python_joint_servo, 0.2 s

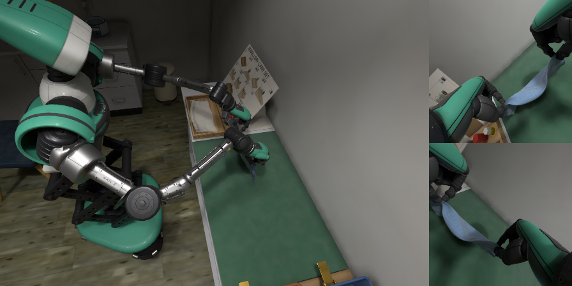R joints 67 41 -47 80 51 -70 19, 661 -249 141, 1 0 -100, 99 13 1, 0, tips 16 39 123, 16 54 124, 6 45 63, -10 43 56, -22 42 51. L joints 80 -1 -63 57 35 -73 42, 660 -75 142, 1 0 -100, -99 16 -1, 0, tips 15 -39 123, 17 -53 124, 6 -45 62, -10 -43 56, -22 -42 51. Torso joints 240. Base. Camera 359 -718 863, 18 62 -76, 97 -23 5
right.servo_j([1.170, 0.718, -0.817, 1.404, 0.886, -1.230, 0.339])
right.gripper.move(0.000)
right.move_thumb(0.016, 0.039, 0.123)
right.move_index(0.016, 0.054, 0.124)
right.move_middle(0.006, 0.045, 0.063)
right.move_ring(-0.010, 0.043, 0.056)
right.move_little(-0.022, 0.042, 0.051)
left.servo_j([1.393, -0.015, -1.091, 0.998, 0.603, -1.281, 0.739])
left.gripper.move(0.000)
left.move_thumb(0.015, -0.039, 0.123)
left.move_index(0.017, -0.053, 0.124)
left.move_middle(0.006, -0.045, 0.062)
left.move_ring(-0.010, -0.043, 0.056)
left.move_little(-0.022, -0.042, 0.051)
torso.move(0.240)
base.move(0.000, 0.000, 0.000)

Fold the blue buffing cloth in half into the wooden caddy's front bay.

right.servo_j([1.072, 0.807, -0.819, 1.554, 0.873, -1.198, 0.416])
right.move_thumb(0.016, 0.049, 0.120)
right.move_index(0.018, 0.046, 0.121)
right.move_middle(0.006, 0.046, 0.064)
left.servo_j([1.325, 0.062, -1.142, 1.176, 0.574, -1.308, 0.838])
left.move_thumb(0.016, -0.049, 0.120)
left.move_index(0.018, -0.043, 0.121)
left.move_little(-0.021, -0.041, 0.052)
